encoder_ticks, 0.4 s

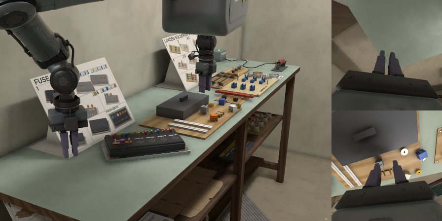R joints 66 102 -120 100 -37 -3 -79, 159 -609 114, 0 1 -100, -27 -96 -1, 34. L joints 83 54 -123 124 -58 -25 -71, 300 260 152, 0 0 -100, -71 -71 0, 14. Torso joints 632. Base. Camera -324 1191 649, 33 -89 -33, -94 -35 1
2797,3211,686,3190,1632,2016,1149,34,2988,2667,646,3463,1389,1767,1240,14,632,0,0,2048

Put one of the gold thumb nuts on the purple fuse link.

2741,3120,615,3010,1761,2130,971,34,2989,2667,646,3463,1388,1767,1241,14,632,0,0,2048
